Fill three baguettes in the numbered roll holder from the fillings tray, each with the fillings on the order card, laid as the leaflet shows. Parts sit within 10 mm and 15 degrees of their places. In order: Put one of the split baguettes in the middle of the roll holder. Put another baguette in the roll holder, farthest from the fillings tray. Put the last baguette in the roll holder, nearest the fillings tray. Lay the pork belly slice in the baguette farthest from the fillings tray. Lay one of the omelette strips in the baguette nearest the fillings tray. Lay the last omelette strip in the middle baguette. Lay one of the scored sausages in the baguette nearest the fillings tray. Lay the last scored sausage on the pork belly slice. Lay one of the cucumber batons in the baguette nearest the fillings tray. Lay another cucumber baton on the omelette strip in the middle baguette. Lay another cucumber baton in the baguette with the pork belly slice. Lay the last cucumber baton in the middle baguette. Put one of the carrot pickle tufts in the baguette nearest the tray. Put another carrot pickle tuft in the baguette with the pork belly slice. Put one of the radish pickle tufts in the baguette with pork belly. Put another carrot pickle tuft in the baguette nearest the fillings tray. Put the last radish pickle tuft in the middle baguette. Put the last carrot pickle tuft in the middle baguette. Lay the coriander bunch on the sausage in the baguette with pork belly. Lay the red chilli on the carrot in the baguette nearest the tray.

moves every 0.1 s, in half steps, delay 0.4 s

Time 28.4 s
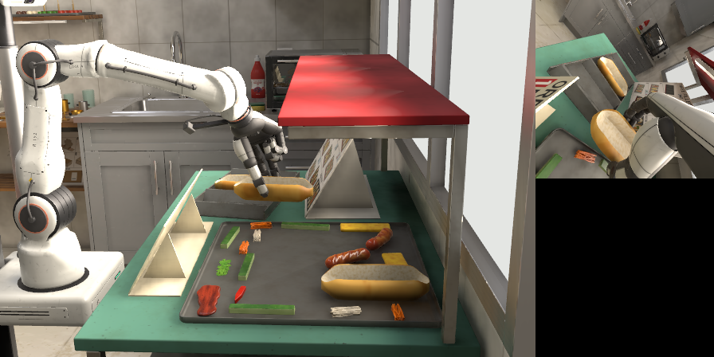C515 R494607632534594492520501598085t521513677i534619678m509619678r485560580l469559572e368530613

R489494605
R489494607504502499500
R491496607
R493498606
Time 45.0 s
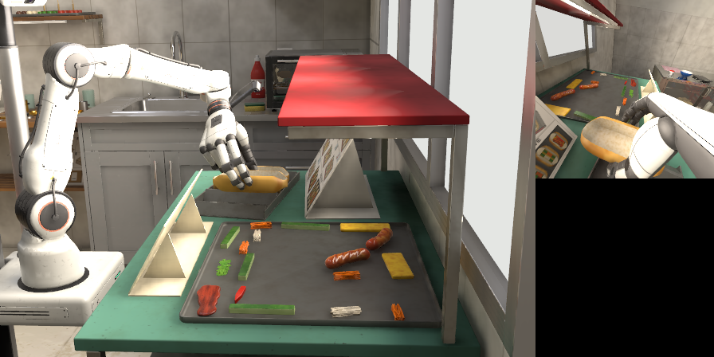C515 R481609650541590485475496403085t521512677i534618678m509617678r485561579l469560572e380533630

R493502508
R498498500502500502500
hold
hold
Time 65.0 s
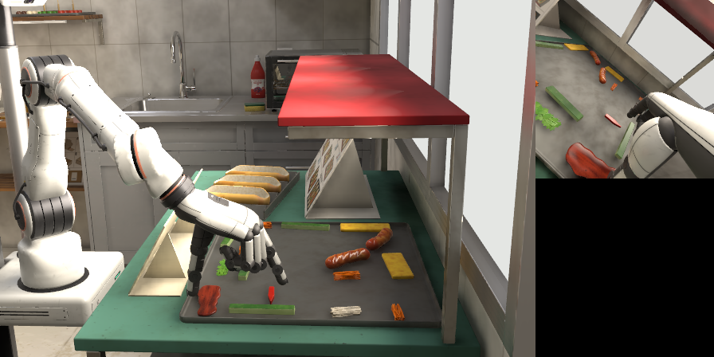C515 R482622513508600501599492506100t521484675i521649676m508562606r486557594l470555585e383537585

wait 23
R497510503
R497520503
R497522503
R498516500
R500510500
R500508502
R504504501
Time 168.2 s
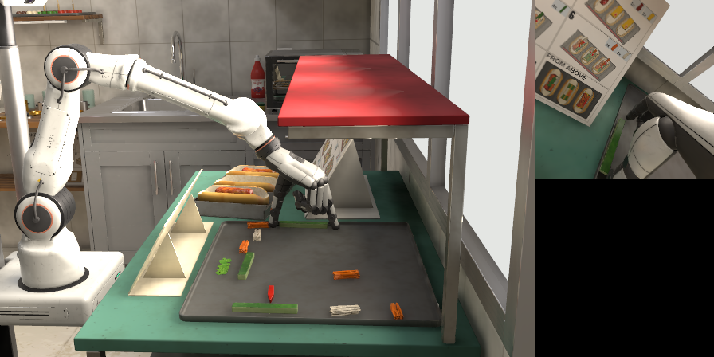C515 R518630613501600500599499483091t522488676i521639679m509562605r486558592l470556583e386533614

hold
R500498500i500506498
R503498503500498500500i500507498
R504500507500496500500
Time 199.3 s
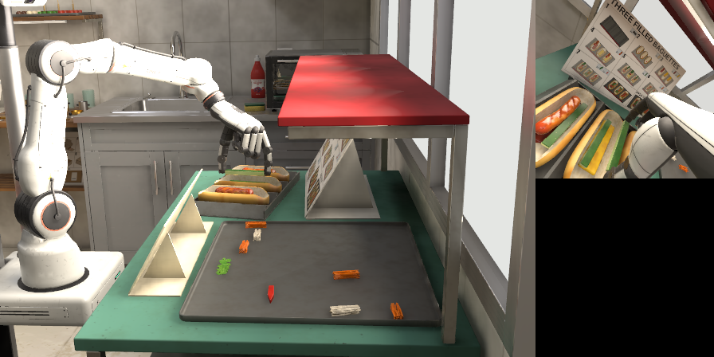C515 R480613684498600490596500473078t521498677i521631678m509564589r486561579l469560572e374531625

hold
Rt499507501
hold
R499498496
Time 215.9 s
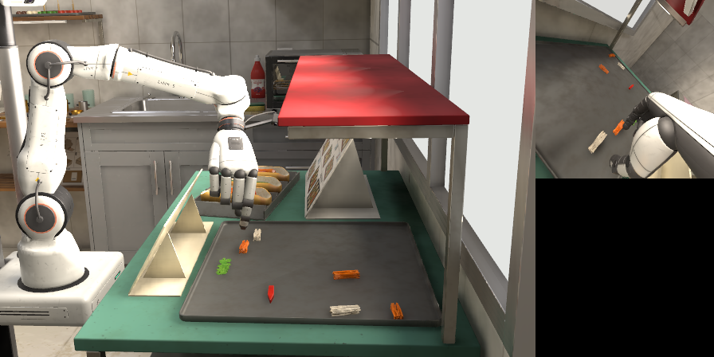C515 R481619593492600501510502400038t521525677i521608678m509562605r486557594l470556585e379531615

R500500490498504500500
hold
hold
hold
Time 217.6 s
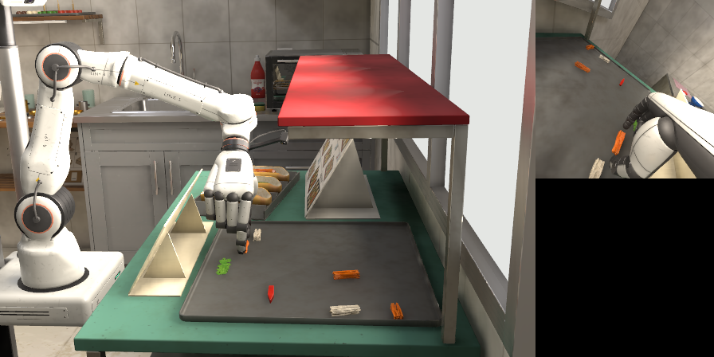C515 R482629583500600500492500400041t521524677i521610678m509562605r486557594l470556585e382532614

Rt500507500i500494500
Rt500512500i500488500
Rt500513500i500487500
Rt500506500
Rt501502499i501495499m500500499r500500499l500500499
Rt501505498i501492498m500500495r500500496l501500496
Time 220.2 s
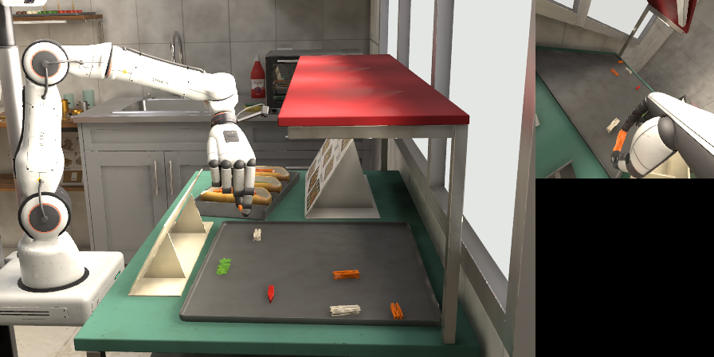C515 R480616619499600499530499405029t521533677i522601678m509564589r486560580l469559572e370530617

R498484603502470502500
R499484605504468501500
R498488603504468499500
R498490603504468499500
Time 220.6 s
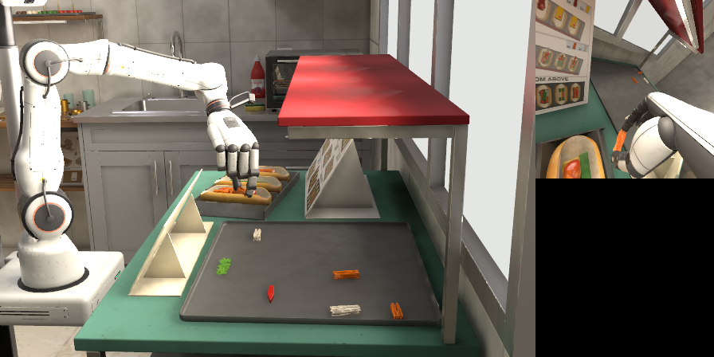C515 R480613640500600499550499413029t521533677i522601678m509564589r486560580l469559572e370530618

R499492605504468499500
R501494604504468499500
R499500605502468502500
R499506605502468502500
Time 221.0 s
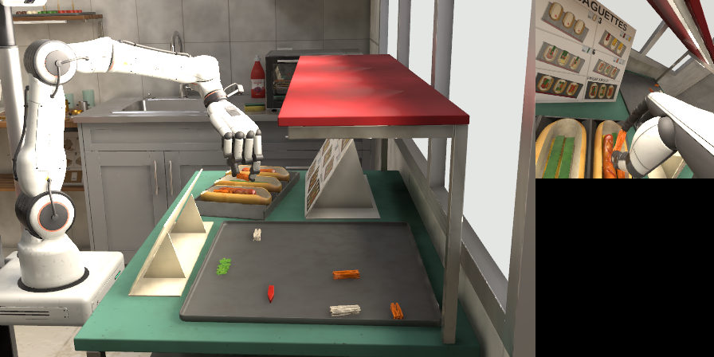C515 R480610666500600499571499429029t521533677i522601678m509564589r486560580l469559572e373531623

R500510602504468499500
R500514592504470499500
R498516582504472499500
R500514564504478499500t502508498i500492498r500501499
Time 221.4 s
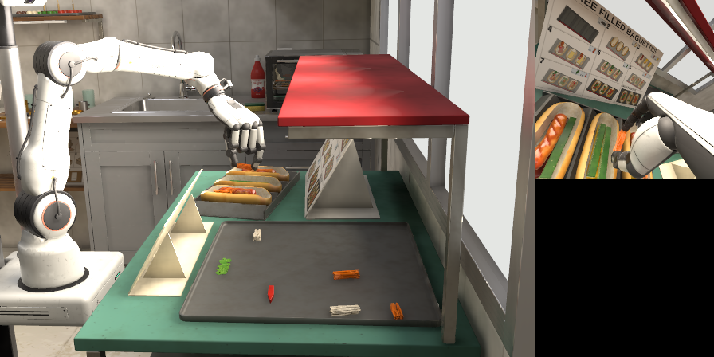C515 R480609686499600498584500446029t521533677i522601678m509564589r486560580l469559572e376532629

R501508541504486499500
R501504522504492499500
R500500508
hold
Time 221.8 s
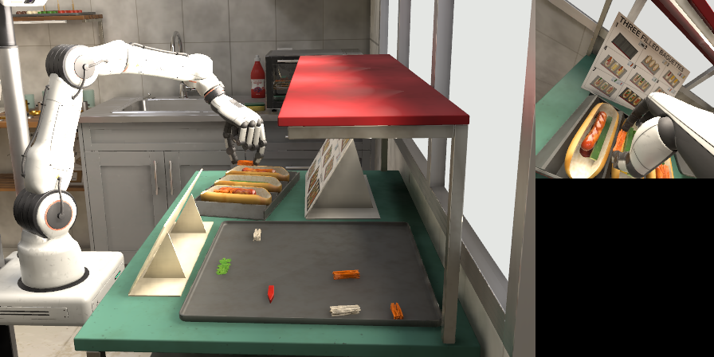C515 R480613709499600498595500468029t521533677i522601678m509564589r486560580l469559572e381535638

hold
hold
hold
Rt499508499
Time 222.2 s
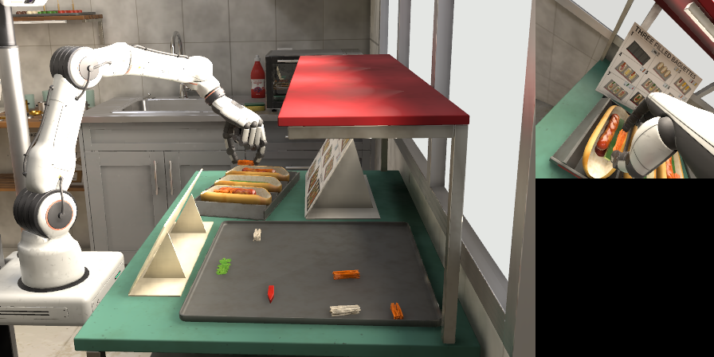C515 R480614713500600499596500473029t522533676i521600678m509564589r486561579l469559572e382535639

R499498496
hold
R499498496
hold
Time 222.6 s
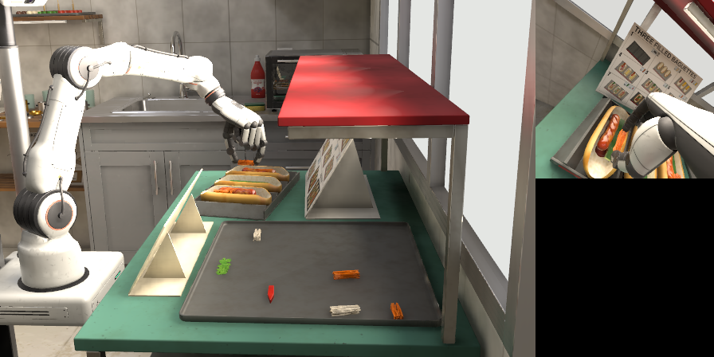C515 R480614714500600500596500473029t522533676i521600678m509564589r486561579l469559572e382535638

hold
R500512498
R500524498
R500528498
R500520498t500506499i501494499
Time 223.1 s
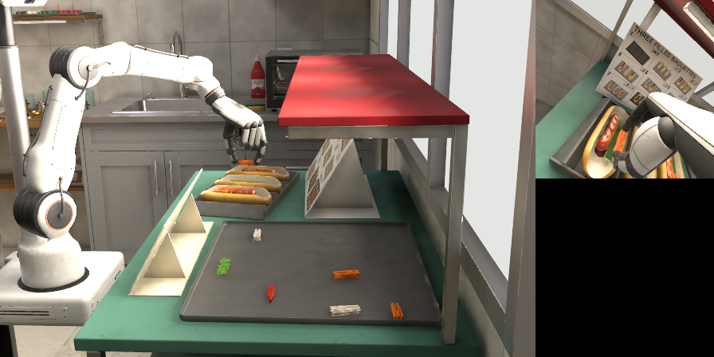C515 R480614713500600500596500473029t521532677i521600678m509564589r486561579l469559572e381535638

R500512498t500502500i500498500
Rt500499500i500501500
Rt500499500i500501500
Rt500498500i500502500
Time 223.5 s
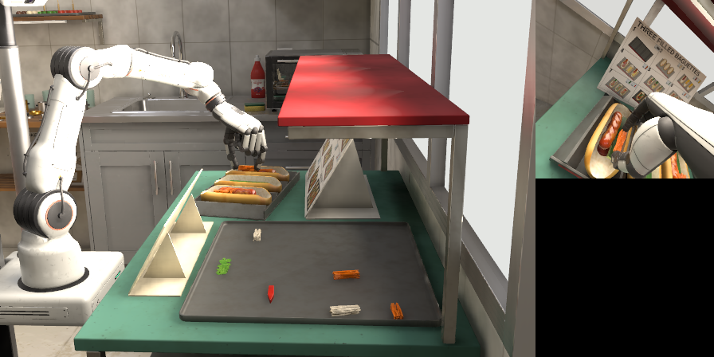C515 R480619713500600500596500473029t521532677i521600678m509564589r486561579l469559572e382535639

R498498498t500498500i500502500
Rt500495500i500505500m500499502r500499502l500499502
Rm500499508
Rm500497511r500497508l501497507
Rm500498510r500498506l501498505
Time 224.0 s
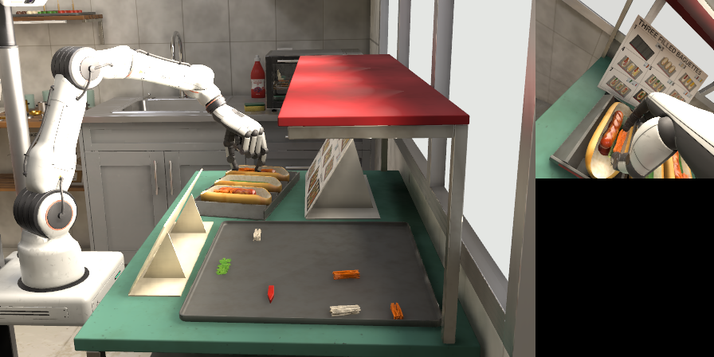C515 R480620713500600500596500473032t521530677i521602678m509564589r486561579l469559572e382536639

Rt501499500i501500500m500500507l502497505
Rm500501505r500500503l501499506
Rr500500503
Rr500500503l500501504
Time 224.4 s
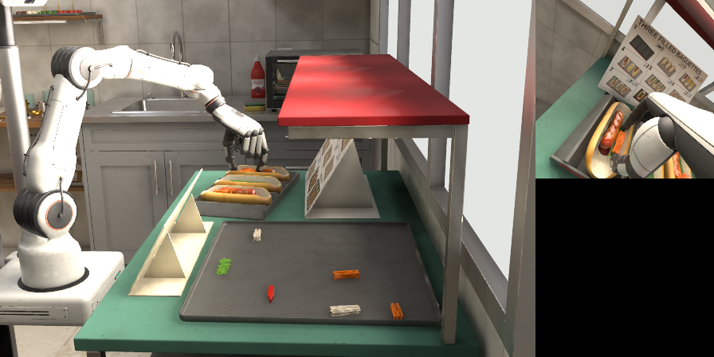C515 R480620713500600500596500473037t521526677i521607678m509561599r486558585l469557577e382535639

Rt500499500r500500503
R500496498r500500503
R499486494
R500476490500504500500t500497500i500502500r500499502
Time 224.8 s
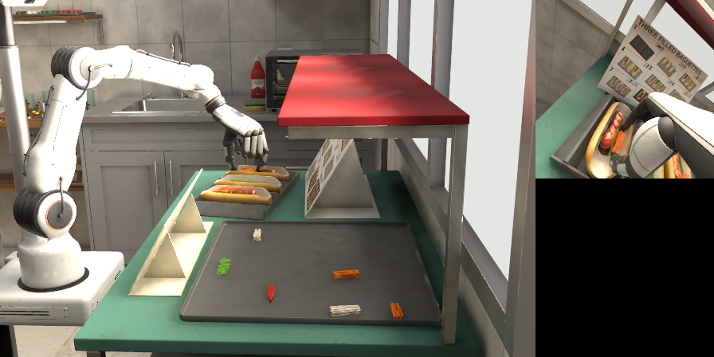C515 R480620713500600500596500473037t521526677i522607678m509562605r486558590l470555583e382535639

R501474477500508500500t500498500
R500478463500512500500
R502480442500518500500
R504482425500526500500
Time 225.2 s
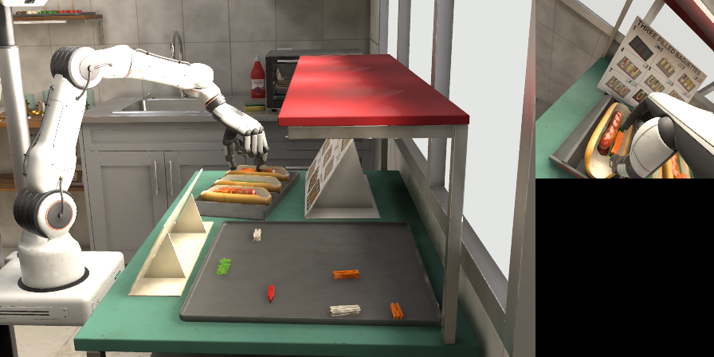C515 R480618713500600500596500472038t521525677i522607678m509562605r486558593l470556584e382535639

R507484410500530500500
R507488400498532500500
R508492396498534500500
R508494398498534500500
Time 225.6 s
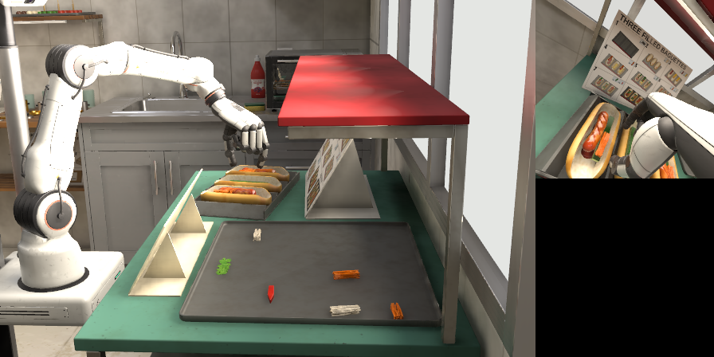C515 R481614703500600500592500461041t521524677i522609678m509562605r486557594l470556584e380534635

R506496398498534500500
R506498396498536500500
R508500396498534500500
R508500396498534502500
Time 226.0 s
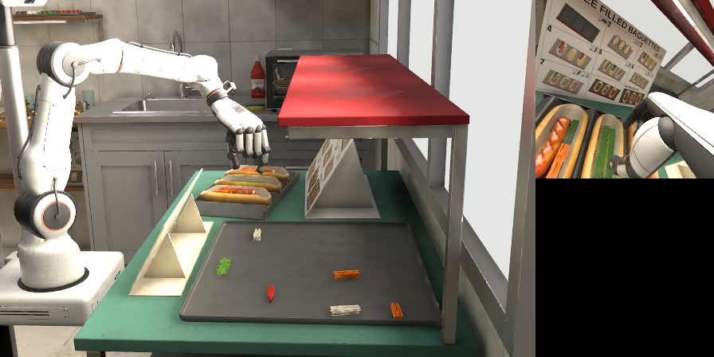C515 R483611679500600501578501438041t521524677i522609678m509562605r486557594l470556584e377532627

R508502396497534503500
R508506398496534501500
R508510398498534500500
R508512396498536500500
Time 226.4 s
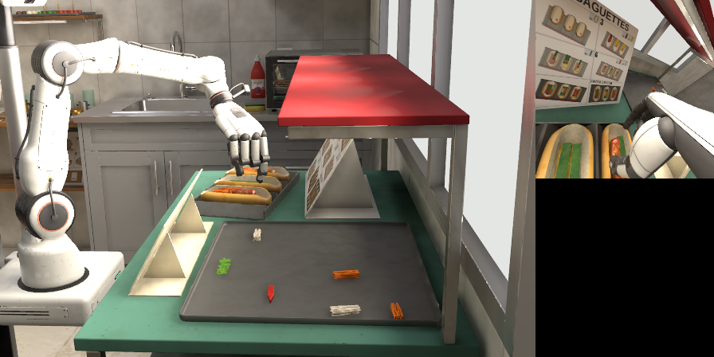C515 R484611657500600502559502419041t521524677i522609678m509562605r486557594l470556584e375531623

R508514398496536501500
R508518400496534501500
R508520400496532499500
R507520404496532499500t500502500
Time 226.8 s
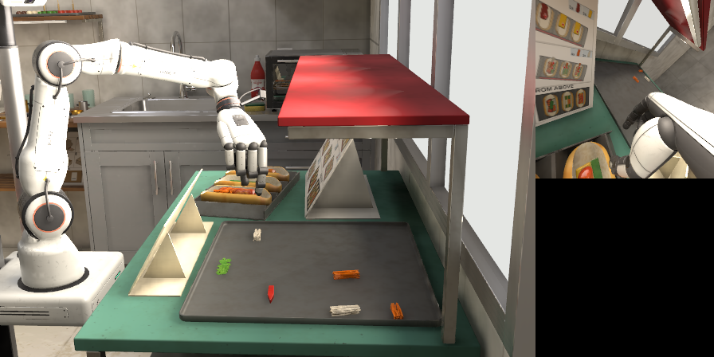C515 R486613634500600502536502407041t521524677i522609678m509562605r486557594l470556584e377531621

R506520417498530500500t500506500i500496500m500500499r500500499l501500499
R507518429498524500500t500507499i500494499m500500497r500500497l501500498
R503512448496518501500t500503500i500496500m500500498r500501498
R501506469496512499500t500497500i500502500m500500501r500501500l500500501
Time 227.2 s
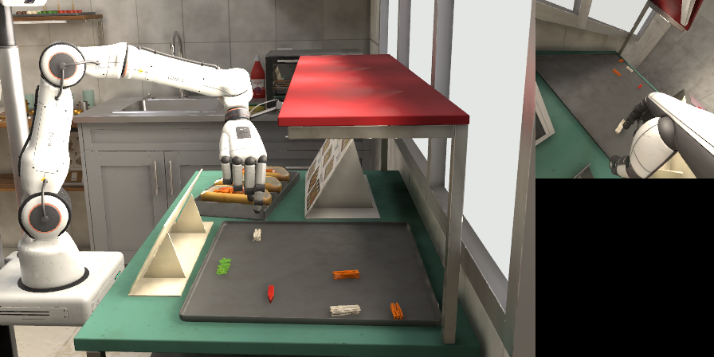C515 R488618613500600502512502401041t521524677i522609678m509562605r486557594l470556584e381532619

R501502485t500494500i500505500r500500502
Rt500495500
R498500498500500500500
hold
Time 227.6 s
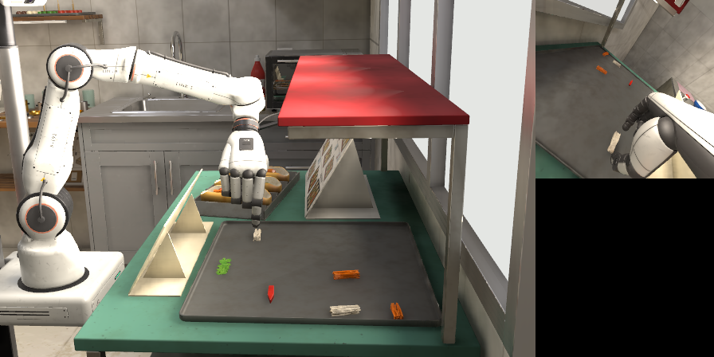C515 R489621602500600501497501400034t521529676i522605678m509562603r486557592l470556583e386533618

hold
R500508500
R500520500498498500500
R498530500
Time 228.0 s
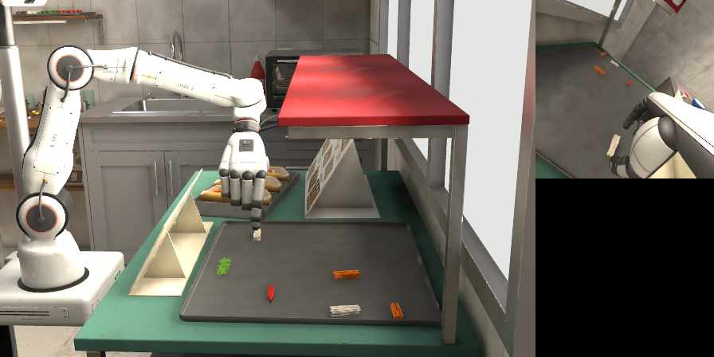C515 R489621601500600501497501400040t521524676i522609678m509562605r486557594l470556584e386533618

R498530500500498500500
R498524500
R498518498
hold
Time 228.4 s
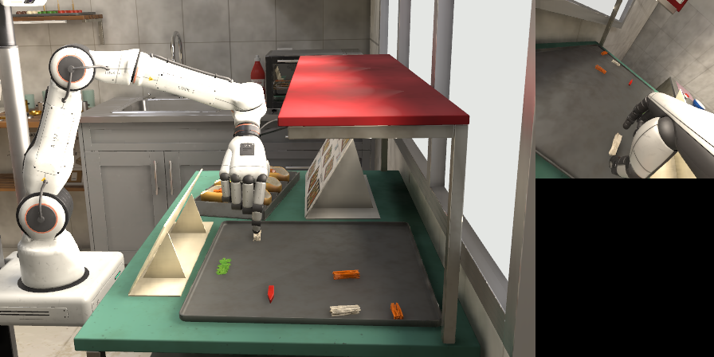C515 R489624601500600500498500400040t521524676i522609678m509562605r486557594l470556584e386533618

R498502498
hold
Rt500507500i500496500
Rt500512500i500490500
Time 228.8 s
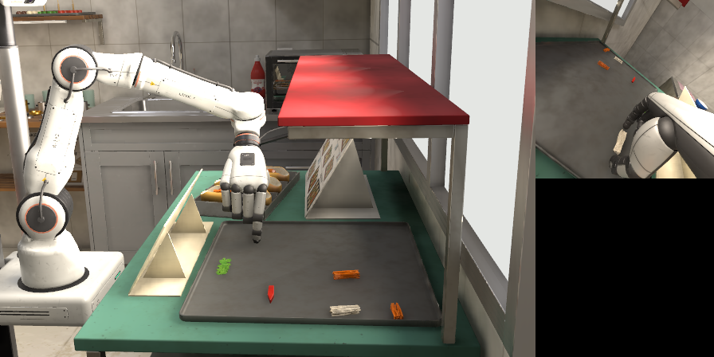C515 R489629601500600500498500400041t521524676i522609678m509562605r486557594l470556584e388533618

Rt500513500i500489500
Rt500510500i500490500
Rt500501500i500499500
Rt501504499i501496499m500500497r500501497l500500497
Rt501506498i501495498m500500495r500500496l501500496
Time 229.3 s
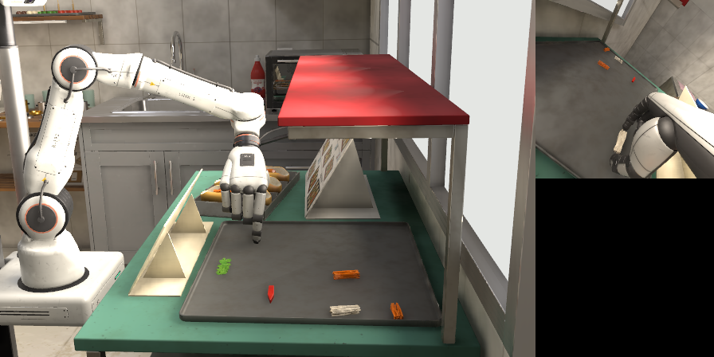C515 R489629601500600500498500400030t521531677i522603678m509562605r486557594l470556584e388533618

Rt501509499i501492499r500500496l501501496
Ri500493499m500500495r500500496l501501496
Rt500508499m500500496r500500496
Rm500500496r500500496l501501497
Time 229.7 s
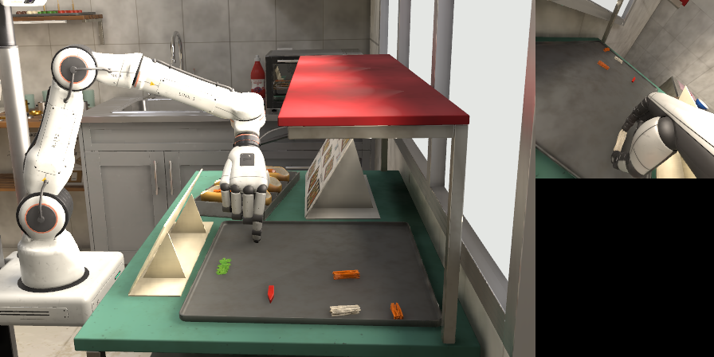C515 R489629601500600500498500400028t521533677i522601678m509562602r486557591l470556582e388533618

Ri501493499m500500496r499501496l500501497
Rm500500496r499501496l500501497
R498492500m500500496r500501496l500501497
R499480504500498500500m500501496r500501497l500501497
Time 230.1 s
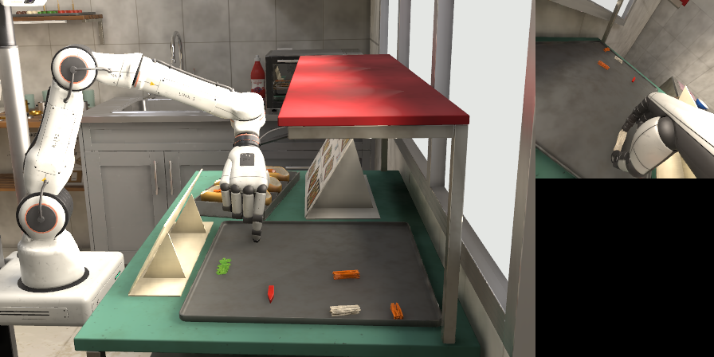C515 R489629601500600500498500400027t521534677i521601678m509562596r486557586l470557578e388533618

R501470514500494500500
R500470527502490500500m500502498r499502498
R500472547502482500500
R503470567504474501500
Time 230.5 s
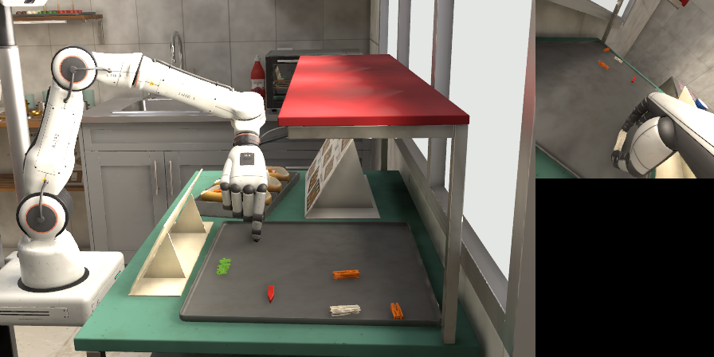C515 R489628601499600500499500400027t521534677i522601678m509562592r486558582l470558574e388533618

R504468583504468501500
R505464595504466501500
R502464602506464501500
R502468602506464501500
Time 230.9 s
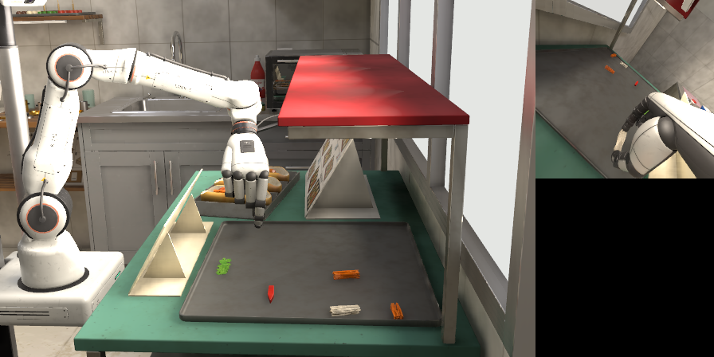C515 R490621612499600502512502401028t521534677i522601678m509564589r486560580l469559573e384532619

R505472603506462501500
R505480603506462501500
R505484603506464501500
R503486606507464503500
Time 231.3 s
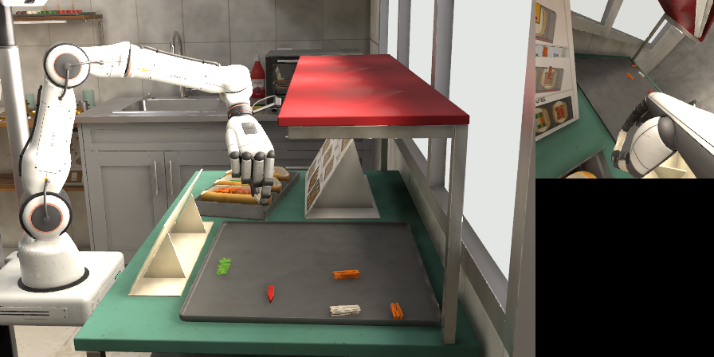C515 R491614634497600504538504408028t521534677i522601678m509564589r486560580l469559573e381532622

R503490606505464503500
R505494607506462501500
R505496605506462501500
R505498603507464503500
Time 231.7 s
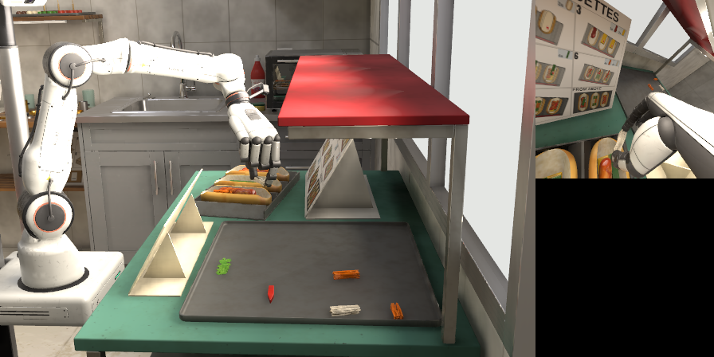C515 R492610657494600505562507422028t521534677i522601678m509564589r486560580l469559573e382532626

R505502605505464503500
R505508605505464503500
R504510600507466503500
R505510585504470501500
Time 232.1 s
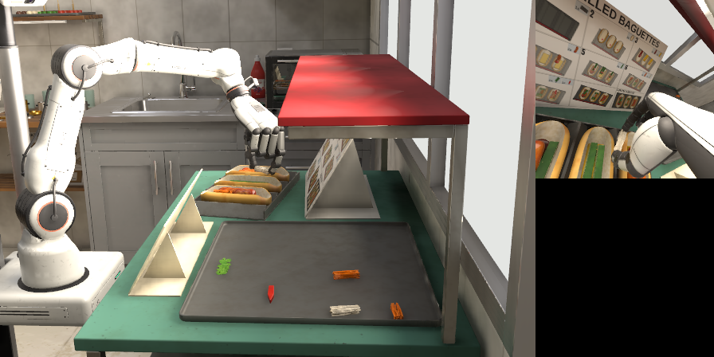C515 R493609681491599504582510443028t521534677i522601678m509564589r486560580l469559573e386535632

R502508565504478501500
R501506543504484501500
R501502522
R500500508504498499500
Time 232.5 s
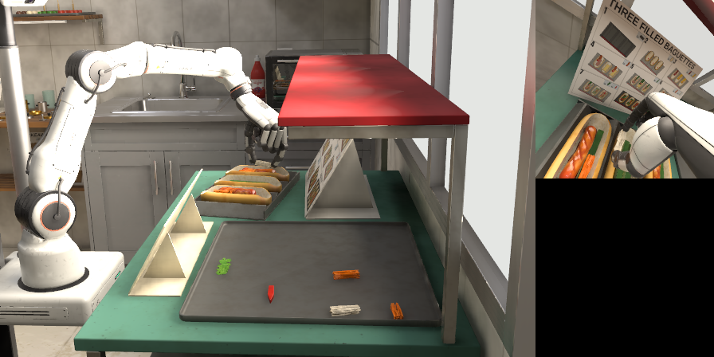C515 R494611701487599503592513463028t521534677i522601678m509564589r486560580l469559573e390538638

R500500500
hold
R499498496502500500500
hold
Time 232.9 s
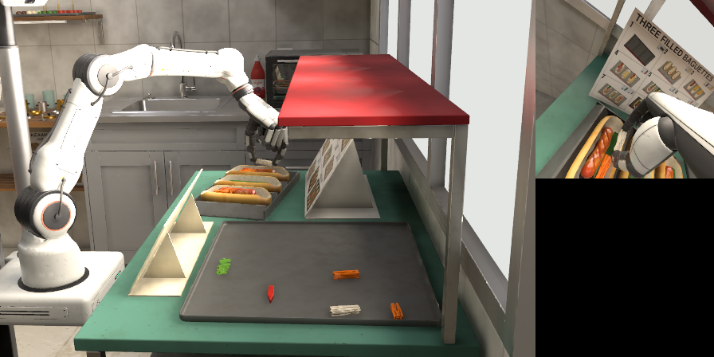C515 R494613710486599503595514473028t521534677i522601678m509564589r486560580l469559573e393540643

hold
R498510498
R498522498
R500524498
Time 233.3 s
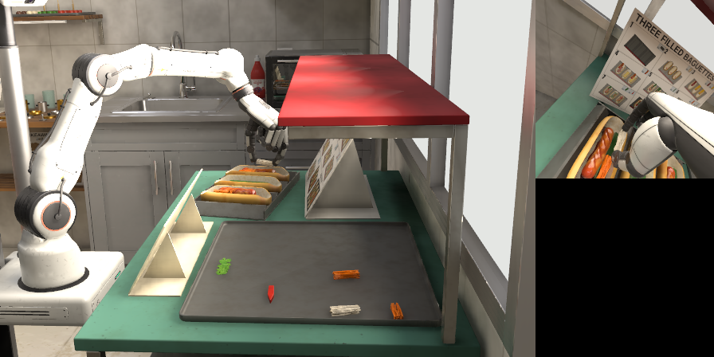C515 R494613710486599503595514473028t521534677i522601678m509564589r486560580l469559573e393540642

R500520498t501505499i501495499r500501499
R498510498t500502500i500498500
R498502498t500499500i500501500r500499500
Rt500499500i500501500r500499500
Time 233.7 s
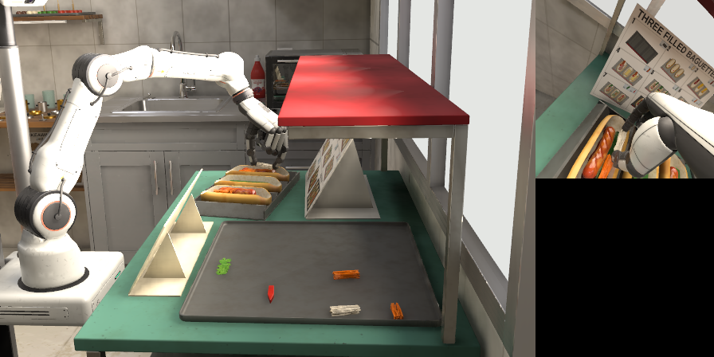C515 R494617710486599503595514473028t521534677i522601678m509564589r486560580l469559573e393540642

Rt500498500i500502500
Rt500498500i500502500
Rt500493500i500506500m500499502r500500502l500499502
Rt500494500i500505500m500499508r500497504l501497504
Ri500502500m500499508r500498508l501498507
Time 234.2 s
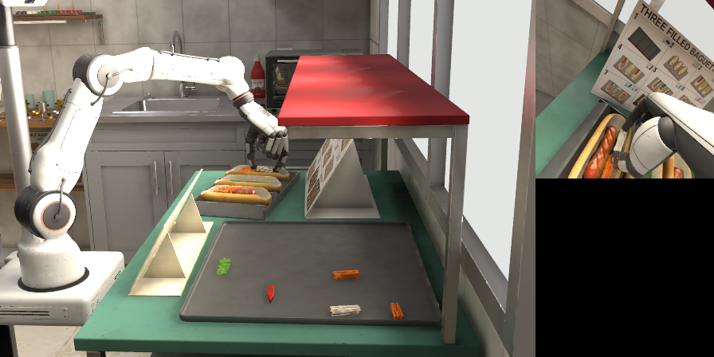C515 R494618710486599504595514473030t521532677i522603678m509564589r486559580l469559573e393540642

Rm499500509l501499505
Rm499499508r500500504l500500503
Rm500499507r500500503l500500502
Rm500499504r500500503l500500502
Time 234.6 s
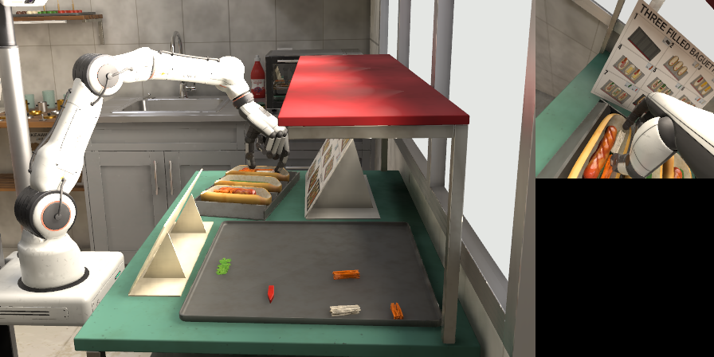C515 R494618710486599504595514473039t521526677i522608678m509563594r486557583l469557576e393540642

Rr500500503l501500502
Rm500500501r500500503l501500502
R497496497r500500503l501500502
R498486492499500496500l500500502
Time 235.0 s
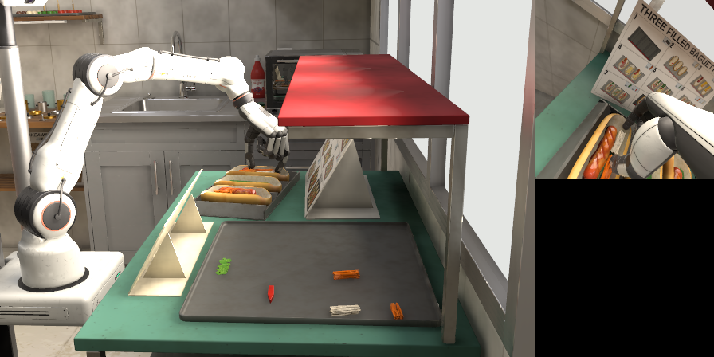C515 R494618710486599504595514473038t521525677i522608678m509562604r486557589l469556580e393540642

R499474486499500494500t501498500i500502500l500499502
R500472471499498494500
R506476452499496494500t500498500
R510484426499496496500
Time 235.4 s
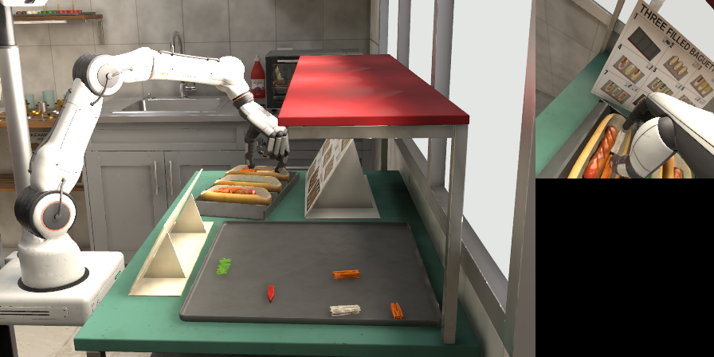C515 R494618710486599504595514473038t521525677i522608678m509562605r486557593l470556583e393540642

R514488407498494498500
R518496398498494498500
R520500395497494497500
R519500393497494497500
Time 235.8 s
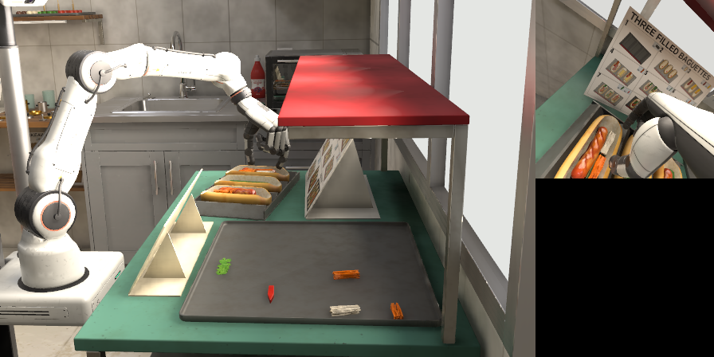C515 R495613701491600502596509475041t522523677i522609678m509562605r486557594l470555585e388536636

R521498393497494497500
R521500393499496496500
R519502393497496497500
R519502393497494495500
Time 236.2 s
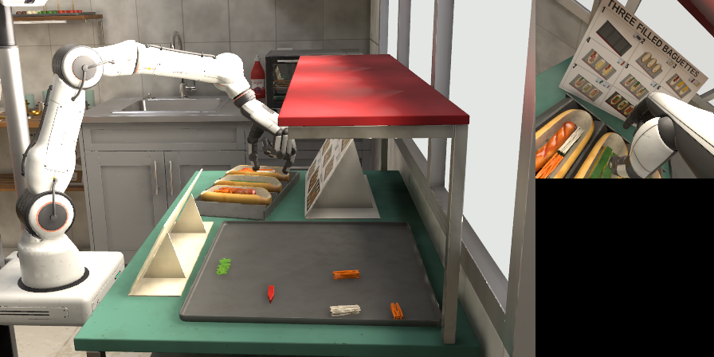C515 R499613682492600501597508479041t521523677i522609678m509562605r486557594l470555585e384534628

R522500395497494495500
R521502393497496497500
R521504393497496495500
R521504393499494494500
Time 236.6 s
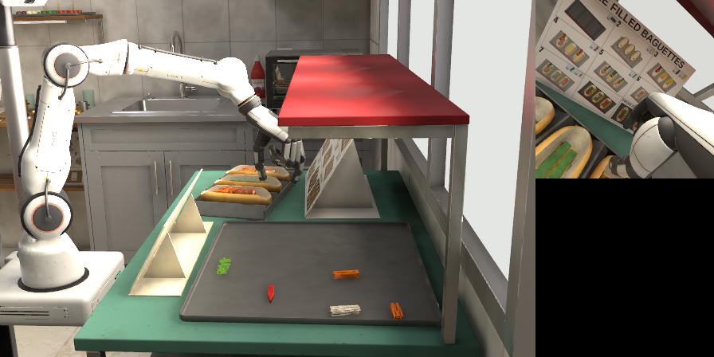C515 R504613659494600500598506483041t521523677i522609678m509562605r486557594l470555585e380531621

R522504395499494494500
R524506394497494495500
R524506396497494495500
R524506396497496495500
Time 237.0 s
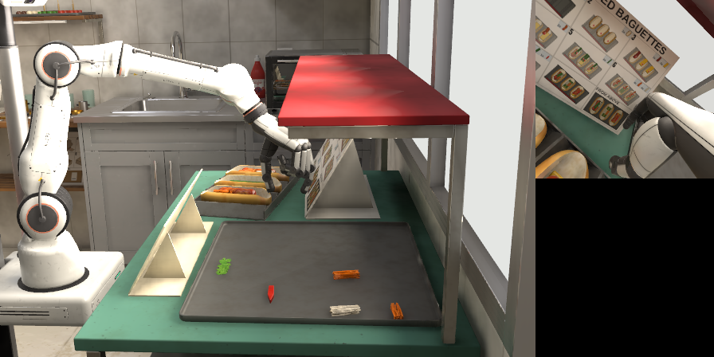C515 R510614632498600498599502488041t521523677i522609678m509562605r486557594l470555585e378531616

R524506394497496495500t500502500i500498500
R524506396499494496500t500506499i500496499m500500499r500500499l501500499
R526506396499494494500t500502500i500498500m499500500r499500500l501500500
R526506394497494495500m500500501r499500500
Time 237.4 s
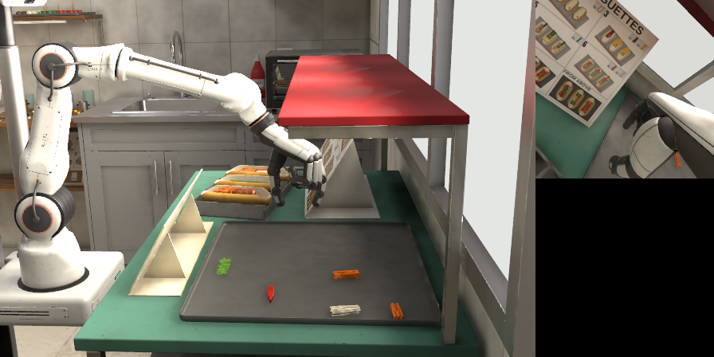C515 R516616609501600497600499494041t521523677i522609678m509562605r486557594l470555585e382532612

R525506398497496495500m500500501r500500501
R526506396499496494500
R526508396499494494500
R525508398499494494500
